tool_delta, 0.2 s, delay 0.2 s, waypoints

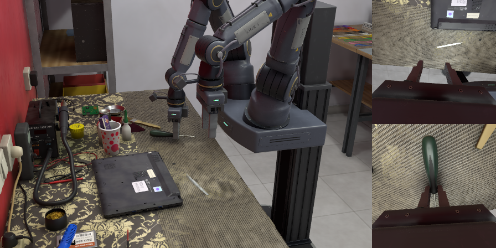R -31 722 1521, 1 100 0, 12 0 99, 17. L 68 515 1122, 0 100 0, -24 0 97, 50. Base. Camera 747, 0 41 91, 100 -1 0

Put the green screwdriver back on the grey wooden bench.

R500500512500500500524 L499500500 B501500500
